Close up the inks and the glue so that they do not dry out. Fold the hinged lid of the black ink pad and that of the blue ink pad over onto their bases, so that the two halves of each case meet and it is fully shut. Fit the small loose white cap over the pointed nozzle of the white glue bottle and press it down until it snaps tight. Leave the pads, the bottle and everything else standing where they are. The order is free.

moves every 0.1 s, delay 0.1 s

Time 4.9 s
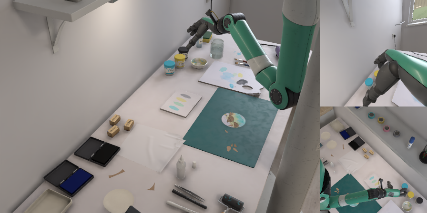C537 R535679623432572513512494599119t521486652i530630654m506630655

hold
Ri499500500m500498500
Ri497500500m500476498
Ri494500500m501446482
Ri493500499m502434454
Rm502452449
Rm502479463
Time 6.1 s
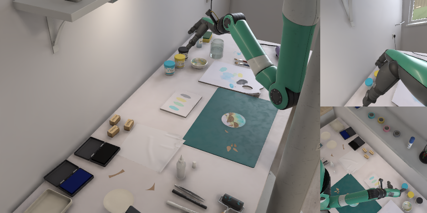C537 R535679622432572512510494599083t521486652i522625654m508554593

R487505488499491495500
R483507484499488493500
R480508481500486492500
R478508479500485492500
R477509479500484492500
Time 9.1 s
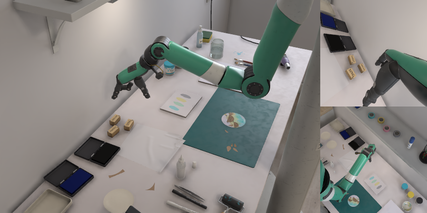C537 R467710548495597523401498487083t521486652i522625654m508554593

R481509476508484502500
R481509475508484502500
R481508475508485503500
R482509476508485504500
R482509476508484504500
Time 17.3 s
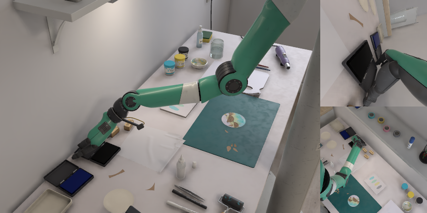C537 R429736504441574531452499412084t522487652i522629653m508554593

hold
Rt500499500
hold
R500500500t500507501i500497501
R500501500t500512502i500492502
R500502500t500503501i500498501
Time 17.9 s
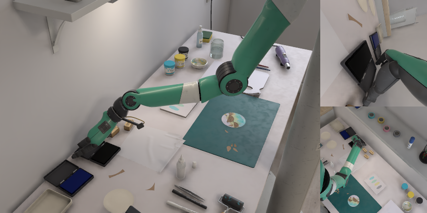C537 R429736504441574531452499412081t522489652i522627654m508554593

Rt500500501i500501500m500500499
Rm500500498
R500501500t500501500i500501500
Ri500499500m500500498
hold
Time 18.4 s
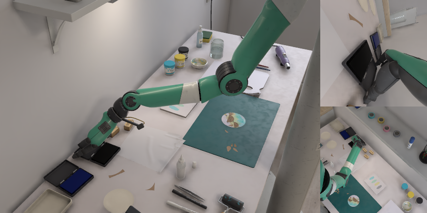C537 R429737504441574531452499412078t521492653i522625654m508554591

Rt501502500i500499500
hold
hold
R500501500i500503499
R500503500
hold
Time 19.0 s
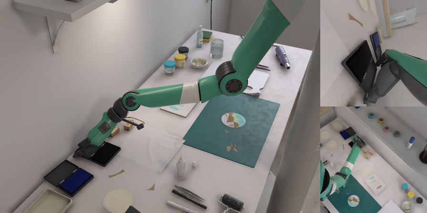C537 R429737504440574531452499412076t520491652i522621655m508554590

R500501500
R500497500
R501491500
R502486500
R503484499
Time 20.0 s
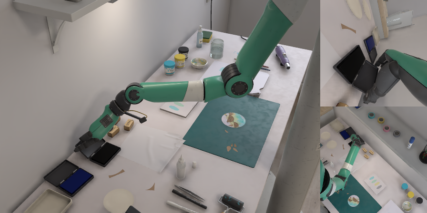C537 R432727503440574531452498412075t521492653i522621655m508554590

R508497495507500514500
R509498495509500516500
R509499495509500516500
R509500495509500516500
R509500495509500516500
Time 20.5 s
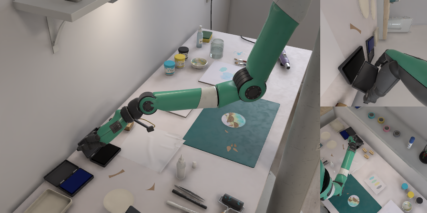C537 R436724500422548541453499412075t521492653i522620655m508554590

R509500495507500513500
R510499495504500508500
R512499494
R513499493
R512501493
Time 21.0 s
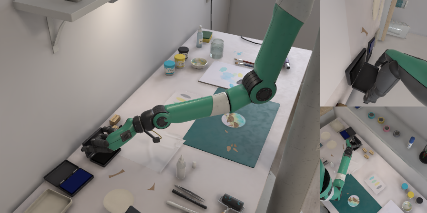C537 R441723497417535544453498412075t521492653i522620655m508554590

R511503494
R507502496500500501500t500502501i500502500
hold
hold
hold
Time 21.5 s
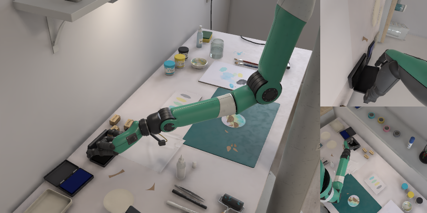C537 R445724495417534544453498412074t521494654i522622655m508554590

Rt500501500
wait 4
Rt500498500i500502500m500500501
Rt500495499i500505499m500500502
Rt500494499i500505499m500500503
hold
hold
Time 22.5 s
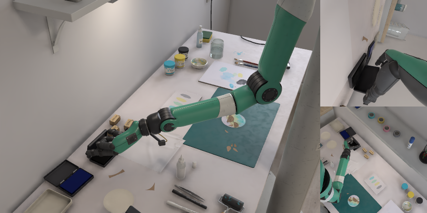C537 R445724495417534544453498412082t521488652i522626654m508554593

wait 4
R499499500
R496498501501500499500
R495498501501501499500
R495498501
R496498501501501500500
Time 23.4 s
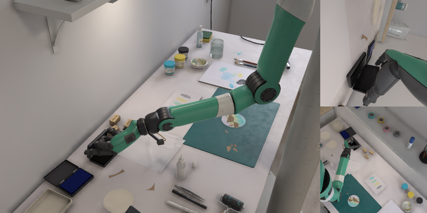C537 R444723496417534545452499412082t521488652i522626654m508554593

hold
hold
R500499500
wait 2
R500501500t500505501i500498501
R500502500t500508501i500495501
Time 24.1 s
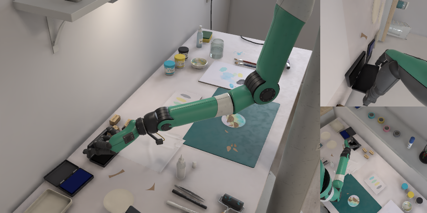C537 R443723496418534545452500412081t521489653i522626654m508554593

R500502500
Rt500501500
Ri500499500m500500499
Rt500501501m500500498
hold
Rt500503501i500498501m500500498
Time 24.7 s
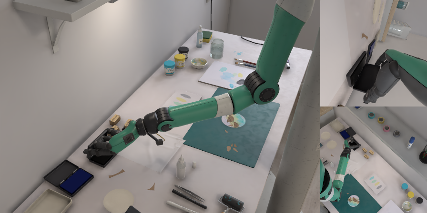C537 R443723496418534545452500412076t521492653i522623654m508554592

Rt500503500
R501500499
R503501498499500499500
R506501497499500498500
R509503495499500498500
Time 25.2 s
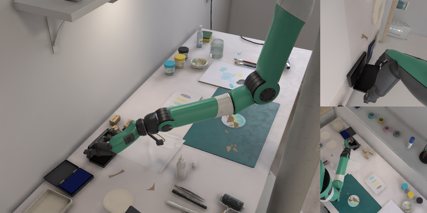C537 R444724495418535545452500412075t521493653i522623655m508554590

R510504494499500497500
R510505495499500497500
R508505496499500498500
R504503498
hold
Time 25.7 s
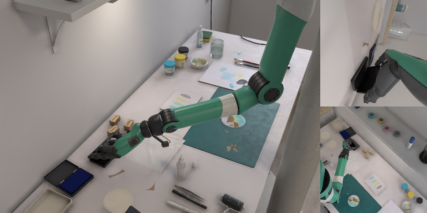C537 R449726493420540544452500412075t521493653i522623655m508554590

hold
R504503497498500497500t500501500i500499500
R509507495496500494500t501500500i500499500
R510508495495500492500t500499500i500501500
R509508495495500491500t500498500i500502499
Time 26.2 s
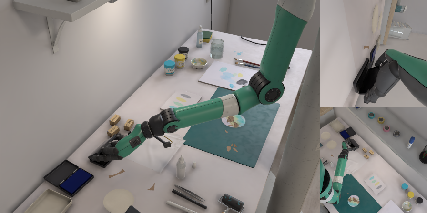C537 R452729491422546543452500412075t521493653i522622655m508554590

R508508495495500491500t500496500i500504499
R507510495495500491500t500496500m500500501
R505510496496500492500m500500502
R503509497496500494500
R503507497497500496500
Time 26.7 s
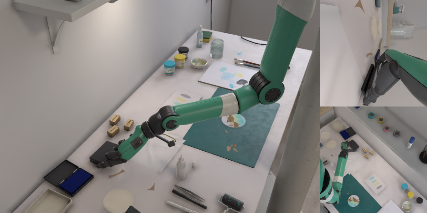C537 R456734489431561538452500412082t521488652i522627654m508554592

R503504497499500497500m500500501
R504502497t500501500
R504501497
R504500497
R503500498
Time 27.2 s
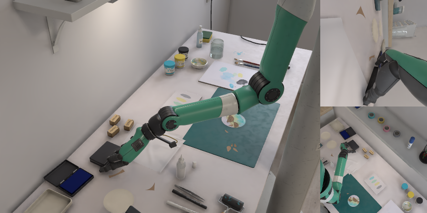C537 R458736487433564537452500412081t522489652i522627654m508554593

R503500498
R504500498
R508499497
R510497496
R506497497
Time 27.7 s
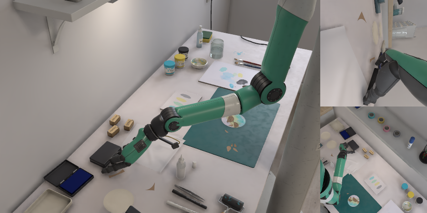C537 R461736485433564537452500412081t521489652i522627654m508554593

hold
hold
R499491498t500506501i500497501
R496482495t500512501i500492501
R486480491500502500500t500514501i500488501
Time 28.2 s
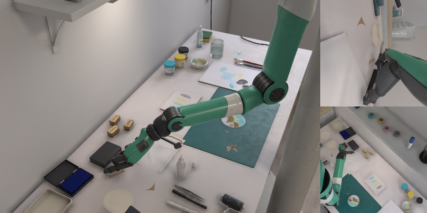C537 R461732484433564537452500412073t522495653i522623655m508554593

R473483487500503500500t500511500i500489500
R463489485500503500500t500511500i500490500
R459494485500502500500t500511500i500490500
R457497485499502500500t500511500i500490500
R456499486499502500500t500509500i500490500
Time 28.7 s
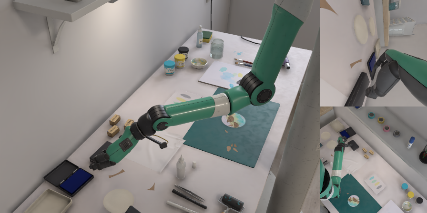C537 R444727477434564540448500415048t522512654i522606655m508554593

R456499486500502500500t500501500i500496500
R457498486t500505499i500494499m500500499
R462499487499501500500t500499500i500499500m501500500
R467501489499501500500t500503500i500496500m500500501
R475503491t500507499i500492499m500500499
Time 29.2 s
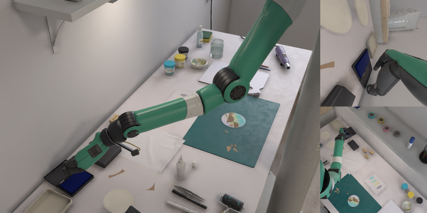C537 R421726470436564543444500417037t522518653i522598655m509554593

R483504494t501518497i502481497m500500496
R492504497t500501500i500499500m499500500
Rt499495501i499507501m500500502
hold
Ri499504500
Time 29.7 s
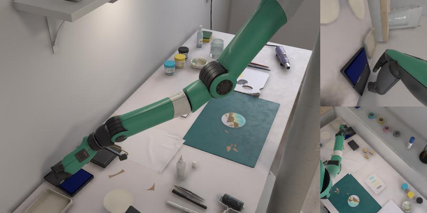C537 R414728467436564543444500417030t521523653i522593655m508554593

R500501501
R498504502
R497509502
R497512501
R498513501
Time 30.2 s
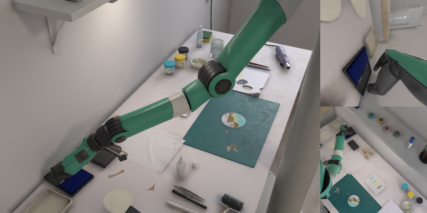C537 R413731468436564543444500417033t521521653i521595654m509554593

R499513501
R500510500
R500507499
R500504499
R501503501t502500500
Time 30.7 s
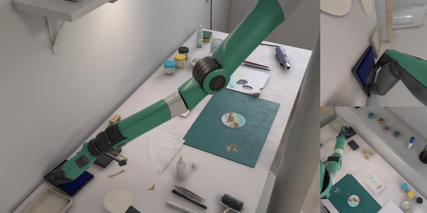C537 R413736468436564543444499417033t520520653i521594654m509554593

R503503503500500499500
R506503505
R509503507t503499500
R511503509
R510502508
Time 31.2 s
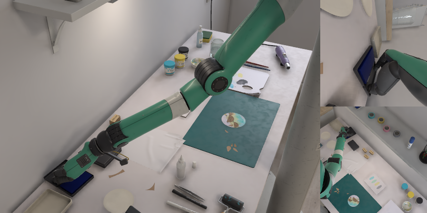C537 R415736470436564542445500417033t520522653i521596654m509554593

R507500505t503498501
R502497502t503498501
R497490501499500498500t503498500
R492484501498500497500t502499500
R491484502497500497500t499500500
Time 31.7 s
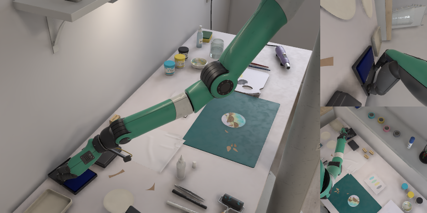C537 R416733472437566542445500417034t523520653i521596654m509554593

R491487504497500497500t498501500
R495493504
R498498501500500499500
hold
hold
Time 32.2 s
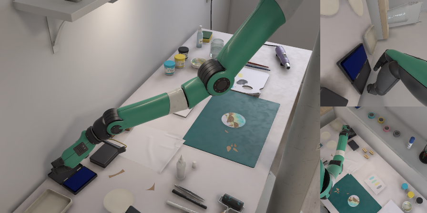C537 R413729473440569540445500417034t521520653i521596654m509554593

Rt500497500i500503500
Rt500491500i500509500
Rt500486500i500514500
Rt500483500i500516500
Rt500482500i500516500
Rt500486500i500516499
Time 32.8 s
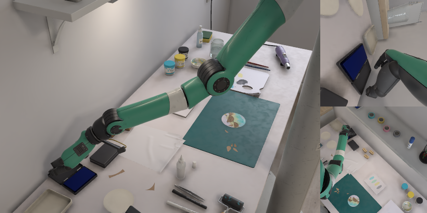C537 R413729473440569540445500417059t521504654i521612655m509554593

Rt500485498i500514498
hold
hold
hold
hold
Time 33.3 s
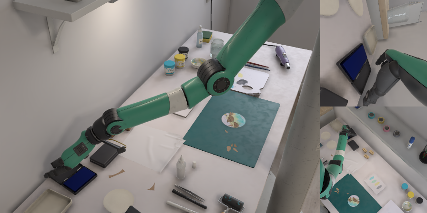C537 R413729473440569540445500417085t521486652i521629653m509554593

hold
R500501501499500499500
R497506503497502497500
R493512505496504496500
R494515504497503497500
R498515502498501498500
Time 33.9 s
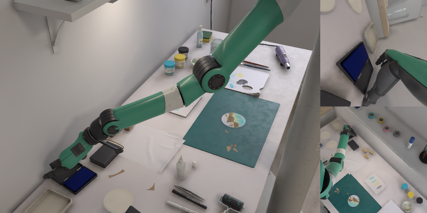C537 R412734474445574539441499419085t521486652i521629653m509554593

R500512501
R500507500
R500503500
Rt501500500
R501501500
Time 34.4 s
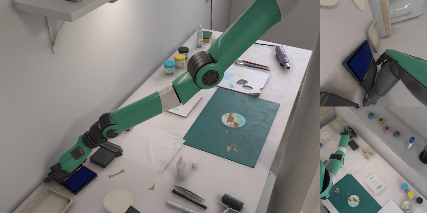C537 R412737474445574539441499419085t520486651i521629653m509554593

hold
Rt502500500
Rt502509502i500491502
R500499500t501511502i500489502
R500498500t502511502
Rt501504501i500498501m500500499
R500499500t502502501m500500498
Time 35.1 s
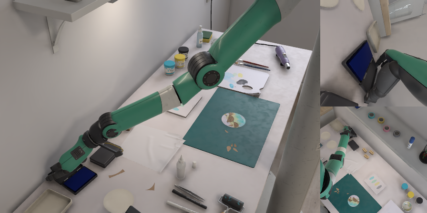C537 R412737474446574539441499419074t520493653i521621654m509554593

hold
Rm500500498
hold
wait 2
R500496500
R500492500
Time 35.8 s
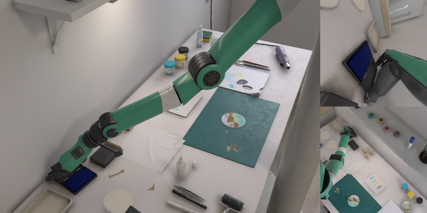C537 R412736474445574539441499419074t521493653i521621655m509554590

R501487499
R503484498
R505484497
R506486496
R506489495501500501500
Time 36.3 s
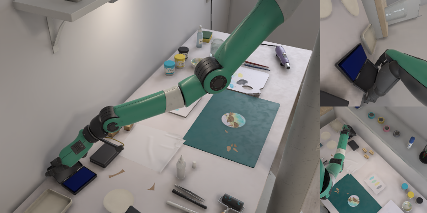C537 R414728473445575538441499419074t522493653i521621655m509554590

R507492495502500503500
R507495495505500508500
R508497495509500512500
R507498495510500513500
R507498494509500513500
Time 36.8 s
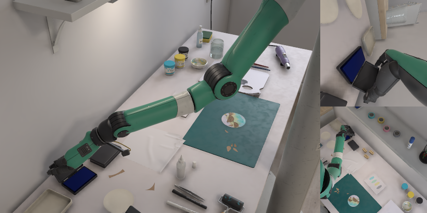C537 R417725471435560546442499419074t522493653i521621655m509554590

R507499495508500512500
R506499495508500511500
R505500497507500510500
R506500496507500509500
R508500495507500509500
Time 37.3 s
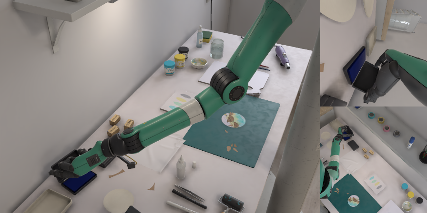C537 R420724469425539553442499419074t521493653i521621655m509554590

R510498492506500508500
R512498491503500505500
R513499490500500501500
R514502490499500498500
R514504490497500496500
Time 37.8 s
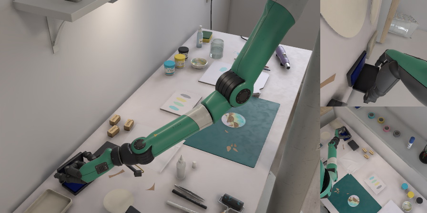C537 R427724464423533554442498419074t521493653i521621655m509554590

R513506491496500495500
R508506494497500495500
R503503497t499502500i501498500
hold
hold
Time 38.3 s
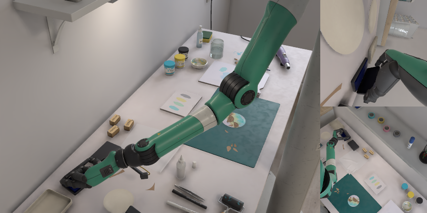C537 R431726461425540553442499419074t521493653i522621655m509554590

hold
R502502499498500497500t500501500i500499500
R505504497497501494500t500501500i499500500
R506507495496501492500t500499500i500501500
R506510494494500491500t500498500i500502500
